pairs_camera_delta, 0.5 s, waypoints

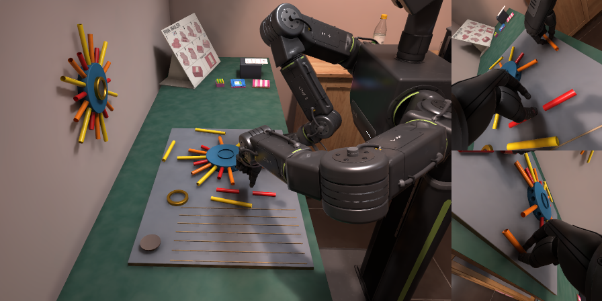R 190 31 1069, 5 60 80, -99 -9 13, 0, tips 12 33 105, 13 51 105, 6 37 56, -8 34 50, -18 34 45. L 72 82 927, -6 85 52, 4 52 -85, 9, tips 12 -24 105, 13 -55 106, 5 -37 62, -8 -33 55, -18 -33 50. Base. Camera 635, 0 -84 -55

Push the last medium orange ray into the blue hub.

R: position x=+0 y=+1 z=+1 rotation rx=-0.1 ry=+0.1 rz=-0.2 thumb thumb_x=+1 thumb_y=+5 thumb_z=-1 index index_x=+1 index_y=-7 index_z=-2 middle middle_x=+0 middle_y=+0 middle_z=+0 ring ring_x=+0 ring_y=+0 ring_z=+0 little little_x=+0 little_y=+0 little_z=+0 | L: position x=+17 y=+16 z=+0 rotation rx=+1.3 ry=+9.3 rz=+2.3 grip=+1 thumb thumb_x=+0 thumb_y=+0 thumb_z=+1 index index_x=+0 index_y=+0 index_z=+0 middle middle_x=+0 middle_y=+0 middle_z=+0 ring ring_x=+0 ring_y=+0 ring_z=+0 little little_x=+0 little_y=+0 little_z=+0 | base forward=+0 left=+0 turn_left=+0.0
